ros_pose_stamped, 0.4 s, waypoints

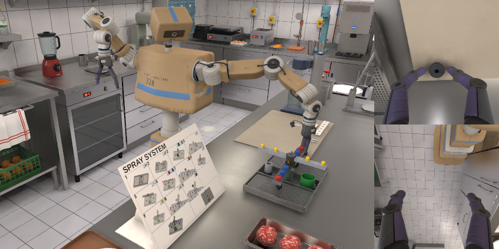R 288 -192 289, 0 0 -100, 0 100 0, 126, tips 0 -74 146, 0 74 147. L -75 755 28, 0 0 -100, -100 0 0, 45, tips 0 31 146, 0 -30 147. Base. Camera 1407 1064 774, -76 -51 -40, -56 83 1
right_pose: {position: {x: 0.2877, y: -0.1920, z: 0.2893}, orientation: {x: -0.001, y: -1.000, z: 0.000, w: 0.001}}
right_gripper: {position: 0.1261}
right_thumb: {thumb_x: 0.0000, thumb_y: -0.0744, thumb_z: 0.1461}
right_index: {index_x: 0.0000, index_y: 0.0736, index_z: 0.1467}
left_pose: {position: {x: -0.0752, y: 0.7551, z: 0.0281}, orientation: {x: 0.705, y: -0.709, z: -0.002, w: 0.000}}
left_gripper: {position: 0.0450}
left_thumb: {thumb_x: 0.0000, thumb_y: 0.0314, thumb_z: 0.1461}
left_index: {index_x: 0.0000, index_y: -0.0303, index_z: 0.1470}
base: {forward: 0.0000, left: 0.0000, turn_left: 0.000}

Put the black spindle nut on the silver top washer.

right_pose: {position: {x: 0.2877, y: -0.1921, z: 0.2893}, orientation: {x: -0.001, y: -1.000, z: 0.000, w: 0.000}}
left_pose: {position: {x: -0.0748, y: 0.7555, z: 0.0255}, orientation: {x: 0.705, y: -0.709, z: -0.001, w: 0.001}}
left_gripper: {position: 0.0283}
left_thumb: {thumb_x: 0.0000, thumb_y: 0.0227, thumb_z: 0.1461}
left_index: {index_x: 0.0000, index_y: -0.0206, index_z: 0.1470}
